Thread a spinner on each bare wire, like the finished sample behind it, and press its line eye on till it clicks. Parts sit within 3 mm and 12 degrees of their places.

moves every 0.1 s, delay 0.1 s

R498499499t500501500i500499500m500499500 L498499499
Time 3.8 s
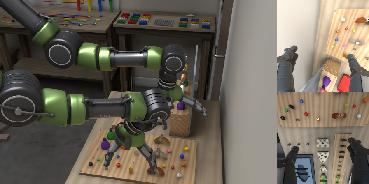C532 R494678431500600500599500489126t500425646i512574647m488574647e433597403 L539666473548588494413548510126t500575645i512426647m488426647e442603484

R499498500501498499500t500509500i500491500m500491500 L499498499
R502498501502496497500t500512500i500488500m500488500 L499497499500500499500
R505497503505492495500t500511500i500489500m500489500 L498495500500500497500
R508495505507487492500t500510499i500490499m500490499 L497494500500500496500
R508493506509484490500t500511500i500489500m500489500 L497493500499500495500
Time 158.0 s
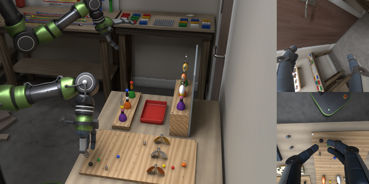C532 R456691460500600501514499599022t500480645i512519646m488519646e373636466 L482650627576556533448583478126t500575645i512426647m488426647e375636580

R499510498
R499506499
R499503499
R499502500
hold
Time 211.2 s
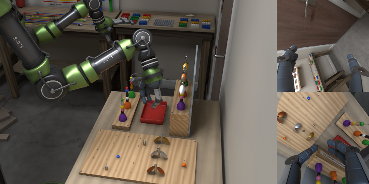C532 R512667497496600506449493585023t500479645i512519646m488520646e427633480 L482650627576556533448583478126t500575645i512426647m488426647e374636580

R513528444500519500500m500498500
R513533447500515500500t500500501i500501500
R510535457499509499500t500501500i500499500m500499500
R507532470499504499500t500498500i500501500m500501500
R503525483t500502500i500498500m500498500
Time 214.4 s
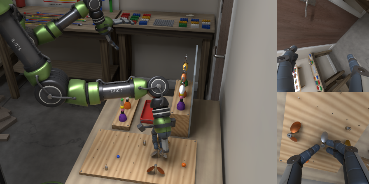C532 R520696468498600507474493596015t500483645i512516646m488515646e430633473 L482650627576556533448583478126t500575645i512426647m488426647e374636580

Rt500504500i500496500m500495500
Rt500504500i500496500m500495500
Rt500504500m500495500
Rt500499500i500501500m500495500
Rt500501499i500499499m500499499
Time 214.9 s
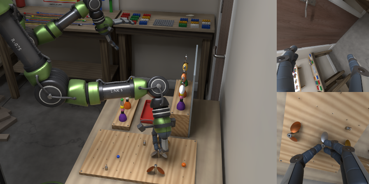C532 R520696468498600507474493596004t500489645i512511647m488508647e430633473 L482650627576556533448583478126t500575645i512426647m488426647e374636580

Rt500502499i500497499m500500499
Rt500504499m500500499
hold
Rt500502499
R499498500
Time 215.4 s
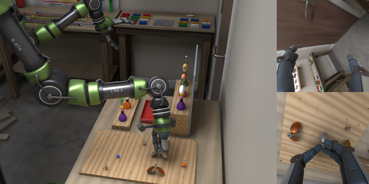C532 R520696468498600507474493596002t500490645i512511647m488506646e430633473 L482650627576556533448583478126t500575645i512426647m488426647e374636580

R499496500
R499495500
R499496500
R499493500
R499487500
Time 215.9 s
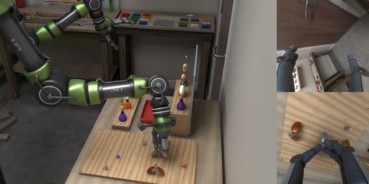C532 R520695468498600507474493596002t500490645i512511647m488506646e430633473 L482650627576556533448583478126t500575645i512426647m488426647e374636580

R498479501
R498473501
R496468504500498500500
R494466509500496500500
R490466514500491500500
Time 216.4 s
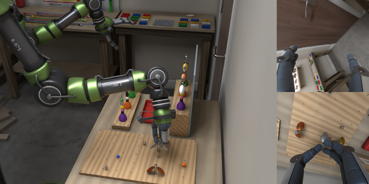C532 R520686469498600507473493596002t500490645i512511647m488506646e430633473 L482650627576556533448583478126t500575645i512426647m488426647e374636580

R487469519500485501500
R484472522500481501500
R483474525500479500500
R482477526500478500500
R482479527500478500500
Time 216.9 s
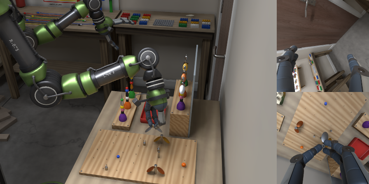C532 R514672477497600506453493588002t500490645i512511647m488506646e425635474 L482650627576556533448583478126t500575645i512426647m488426647e374636580

R481481528500478500500
R481483530501478500500
R480484530501478500500
R480485530501479500500
R480486530500479500500
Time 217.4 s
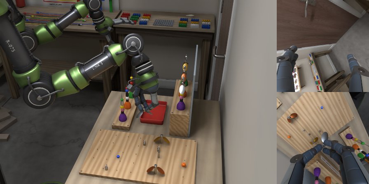C532 R506664490495600504426493567002t500490645i512511647m488506646e418637476 L482650627576556533448583478126t500575645i512426647m488426647e375636580

R479488531500479501500
R479489532500478501500
R479490531501478500500
R479491531501478500500
R479492531501479500500
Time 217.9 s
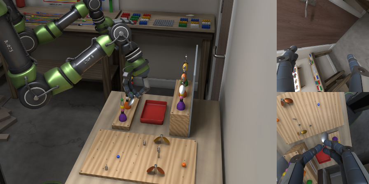C532 R497659504494600502408493538002t500490645i512511647m488506646e413637477 L482650627576556533448583478126t500575645i512426647m488426647e375636580

R479493532500479500500
R479495531500479500500t500501500i500496498
R481497528500478500500
R484499524501478501500
R487501519501481501500
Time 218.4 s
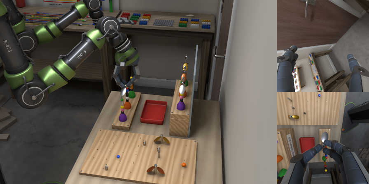C532 R488656518493600500400493505002t500489645i512511646m488506646e409638477 L482650627576556533448583478126t500575645i512426647m488426647e375636580

R490502514501486500500
R493503509500491500500
R496503505
R497504502
R498503501501500500500
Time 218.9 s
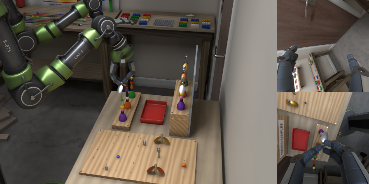C532 R484657525493600498401493484002t500489645i512510646m488506646e407638477 L482650627576556533448583478126t500575645i512426647m488426647e375636580

R498502500
R499501499
R499501499
hold
hold
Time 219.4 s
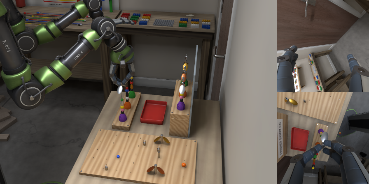C532 R483658525493600499402493484002t500489645i512510646m488506646e407638477 L482650627576556533448583478126t500575645i512426647m488426647e375636580

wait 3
Rt500503499i500498499
hold
hold
R500500498
hold
R499500499
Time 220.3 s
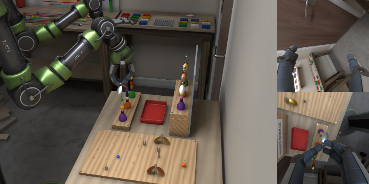C532 R484659525493600499401493484002t500490645i512511646m488506646e407638477 L482650627576556533448583478126t500575645i512426647m488426647e375636580

hold
hold
R499507499500497500500
R500514498500493500500
R499518498500491500500
R499515499500491499500
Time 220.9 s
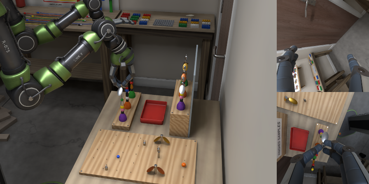C532 R484661525493600499402493481002t500490645i512511646m488506646e406638476 L482650627576556533448583478126t500575645i512426647m488426647e375636580

R499511499500494499500
R499507499
R499505499
R499504500
R499504500
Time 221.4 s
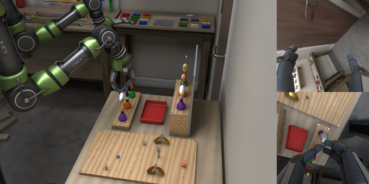C532 R484666524494600498404493473002t500490645i512511646m488506646e403639474 L482650627576556533448583478126t500575645i512426647m488426647e375636580

R499503500
hold
hold
hold
R500506499
R500512499
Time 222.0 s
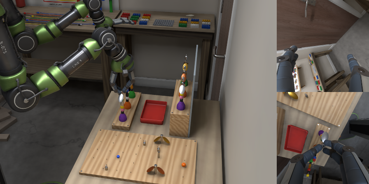C532 R484668524494600498404493473002t500490645i512511646m488506646e403639474 L482650627576556533448583478126t500575645i512426647m488426647e375636580

R499517499
R499516499
R499511499
hold
hold
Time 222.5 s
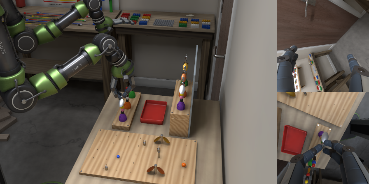C532 R484674524493600498404493473002t500490645i512511646m488506646e402639473 L482650627576556533448583478126t500575645i512426647m488426647e375636580

hold
Rt500501500i500498500
Rt500501500i500500501
Rt500498500i500502500m500502500
Rt500497500i500503500m500503500
Rt500495500i500504499m500505500
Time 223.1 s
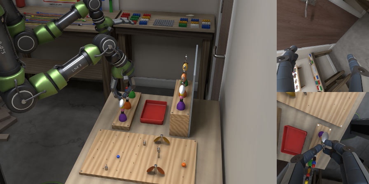C532 R484674524494600498404493473003t500489645i512513647m488507646e402639473 L482650627576556533448583478126t500575645i512426647m488426647e375636580

Ri500504500
Rt500496500i500501500m500506501
Rm500505501
R499497500m500505501
R499493500
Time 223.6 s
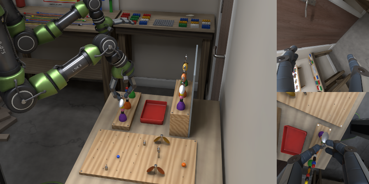C532 R484674524494600498404493473014t500484645i512516646m488513646e402639473 L482650627576556533448583478126t500575645i512426647m488426647e375636580

R500485498500501500500i500501500
R501475495500504500500
R504469488500510500500
R508467479500516500500
R512472469500520500500
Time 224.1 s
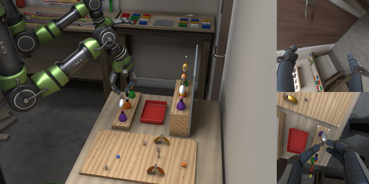C532 R485665522494600499402493480016t500483645i512516646m488516647e403639474 L482650627576556533448583478126t500575645i512426647m488426647e375636580

R515480460500522500500
R517489455500522501500
R519497452500522500500
R519503452499522500500
R518507453499522500500
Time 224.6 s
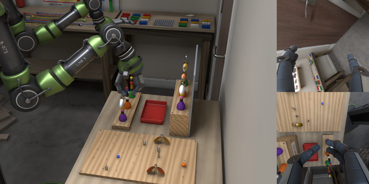C532 R493659504493600502401493514016t500483645i512516646m488516647e407638474 L482650627576556533448583478126t500575645i512426647m488426647e375636580

R518510454499522500500
R518513454499523500500
R518515454499523500500
R517517455499523499500
R517518456500522499500
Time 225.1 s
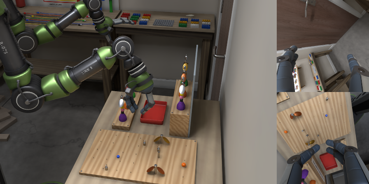C532 R502664483493600504412492547016t500483645i512516646m488516647e410638472 L482650627576556533448583478126t500575645i512426647m488426647e375636580

R517520456500522499500
R517521457500522500500
R516523458499522500500
R516524460499522500500
R515527461499522500500
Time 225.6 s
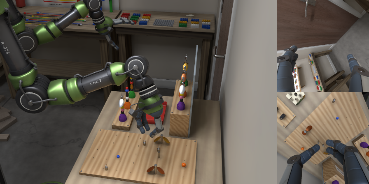C532 R510674464495600506434492574016t500483645i512516646m488516647e416637470 L482650627576556533448583478126t500575645i512426647m488426647e375636580

R514526465499520499500
R511525471499515499500
R507521479499509499500
R504517487
R501512493500502500500
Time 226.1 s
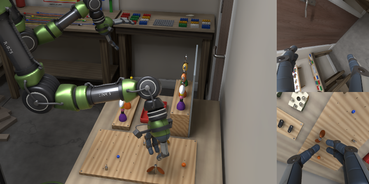C532 R516686450497600506454493588016t500483645i512516646m488516647e423635468 L482650627576556533448583478126t500575645i512426647m488426647e375636580

R500508497
R499505499
hold
R499501500
hold
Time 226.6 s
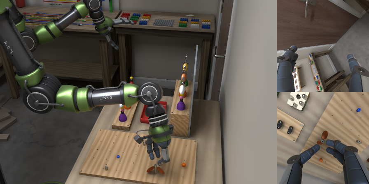C532 R516689449496600506455493589016t500483645i512516646m488516647e424635467 L482650627576556533448583478126t500575645i512426647m488426647e375636580

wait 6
R499499501
hold
hold
hold
R499504500
R499509500
